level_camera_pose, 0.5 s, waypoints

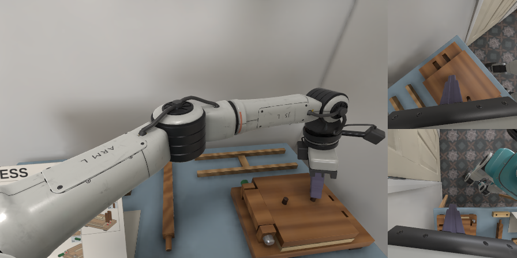R 355 199 18, 1 100 0, -100 1 5, 0. L 331 410 303, 25 96 -10, -40 1 -92, 0. Base. Camera 529, 0 56 83, 100 0 0
R589550255501600500400501505000 L583603326525596490460501408000 B500500500

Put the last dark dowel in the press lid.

R565567263493600503403493524065 L582594325526596494460505409000
